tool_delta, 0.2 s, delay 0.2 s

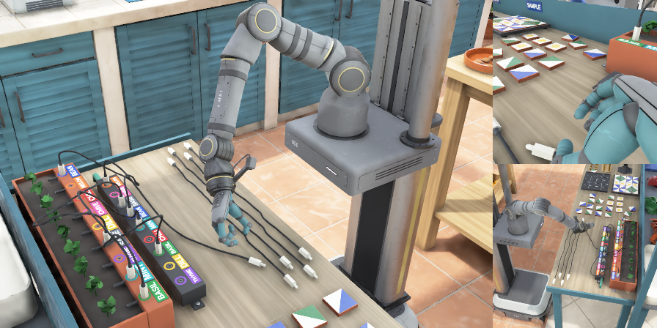R -8 786 910, 58 72 -38, -54 -1 -84, 17, tips 14 18 91, 14 58 91, 5 36 62. Base. Camera 841, 0 54 84, 100 0 0

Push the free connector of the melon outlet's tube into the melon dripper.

R489501523511502503490t500505498i501495498m500500499 B500500500
